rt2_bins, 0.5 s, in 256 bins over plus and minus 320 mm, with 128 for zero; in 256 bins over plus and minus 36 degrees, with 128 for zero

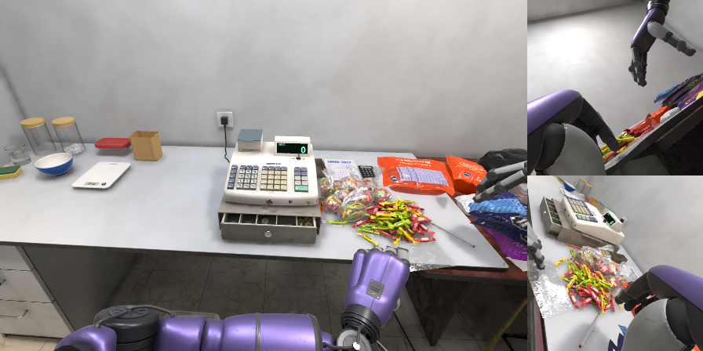R 831 -679 162, 12 13 -98, 70 70 17, 168, tips 26 -19 216, 37 182 218, 7 183 219, -22 184 213, -49 181 180. L 754 -343 -6, 72 -42 -56, -48 28 -83, 36, tips 27 -39 217, 26 -125 219, 11 -76 130, -17 -70 116, -37 -68 105. Camera 158 6 680, 85 6 -52, 7 -100 0

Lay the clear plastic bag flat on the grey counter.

0 128 128 128 128 128 128 0 128 128 128 128 128 128 128 128 128 128 128 128 128 128 128 129 127 130 128 128 128 217 128 125 128 128 131 128 128 128 128 128 128 128 128 128 128
